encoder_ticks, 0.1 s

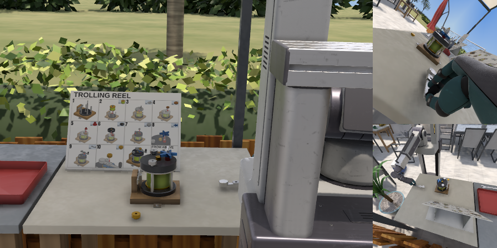R joints 7 68 121 57 -90 -117, 565 106 46, -4 38 -92, -11 92 38, 10, tips 16 35 121, 24 61 122, 6 60 122, -8 29 70, -16 30 61. Torso joints 697. Base. Camera -757 324 621, 96 2 -29, 3 -100 3
2131,2818,121,2692,1025,722,10,16,35,121,24,61,122,6,60,122,-8,29,70,-16,30,61,697,0,0,2048

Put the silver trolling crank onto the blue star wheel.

2131,2832,116,2694,1016,733,0,17,51,114,22,53,120,6,52,119,-8,28,66,-16,30,59,697,0,0,2048
